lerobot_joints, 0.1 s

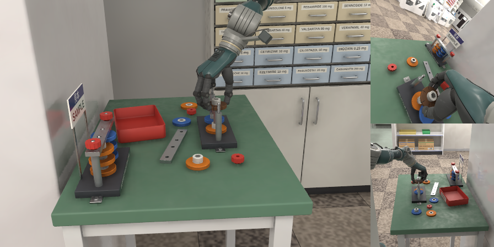R joints 69 39 -97 111 39 -50 50, 488 2 98, -1 0 -100, 79 62 -1, 48, tips 15 13 124, 24 75 125, 7 76 125, -10 40 58, -21 40 53. Torso joints 825. Camera 451 920 406, 12 -92 -37, -99 -12 -3
{"j1.pos": 69.1, "j2.pos": 39.5, "j3.pos": -97.3, "j4.pos": 110.7, "j5.pos": 39.4, "j6.pos": -49.8, "j7.pos": 49.7, "grip.pos": 50, "thumb_x.pos": 15.2, "thumb_y.pos": 12.6, "thumb_z.pos": 124.3, "index_x.pos": 24.1, "index_y.pos": 74.9, "index_z.pos": 125.1, "middle_x.pos": 6.7, "middle_y.pos": 76.2, "middle_z.pos": 125.2, "ring_x.pos": -9.6, "ring_y.pos": 39.9, "ring_z.pos": 58.5, "little_x.pos": -21.2, "little_y.pos": 39.8, "little_z.pos": 53.3, "t1.pos": 824.9}

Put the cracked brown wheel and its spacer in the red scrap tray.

{"j1.pos": 73.0, "j2.pos": 39.7, "j3.pos": -95.8, "j4.pos": 113.8, "j5.pos": 42.1, "j6.pos": -55.3, "j7.pos": 53.8, "grip.pos": 35, "thumb_x.pos": 16.2, "thumb_y.pos": 32.3, "thumb_z.pos": 121.4, "index_x.pos": 22.9, "index_y.pos": 66.0, "index_z.pos": 123.8, "middle_x.pos": 6.4, "middle_y.pos": 64.5, "middle_z.pos": 122.2, "ring_x.pos": -9.7, "ring_y.pos": 40.8, "ring_z.pos": 57.3, "little_x.pos": -20.9, "little_y.pos": 40.2, "little_z.pos": 52.7, "t1.pos": 826.0}
